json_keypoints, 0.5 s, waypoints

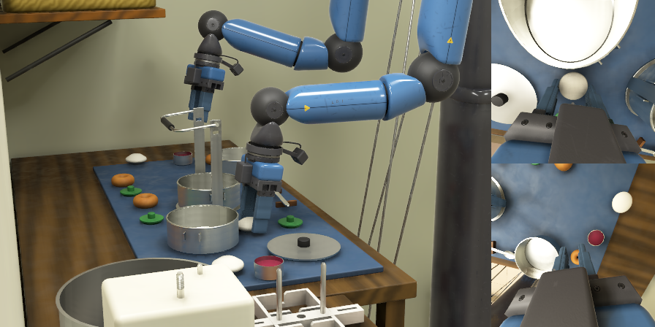R 449 -313 144, 23 11 -97, 42 -91 0, 22. L 466 168 29, 17 1 -98, 9 -100 0, 52. Base. Camera 905 1519 523, -29 -92 -26, -95 30 -1
{"right": {"points": [420.9, -326.4, 259.5, 440.0, -294.1, 143.6, 457.6, -332.4, 143.5]}, "left": {"points": [445.6, 166.1, 147.4, 469.4, 132.0, 29.2, 463.1, 203.7, 29.2]}, "base": [0.0, 0.0, 0.000]}

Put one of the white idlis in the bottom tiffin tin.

{"right": {"points": [421.0, -326.5, 259.5, 440.0, -294.1, 143.6, 457.6, -332.4, 143.4]}, "left": {"points": [435.0, 125.6, 195.8, 458.6, 93.0, 77.3, 453.0, 163.2, 77.9]}, "base": [0.2, 0.2, 0.000]}
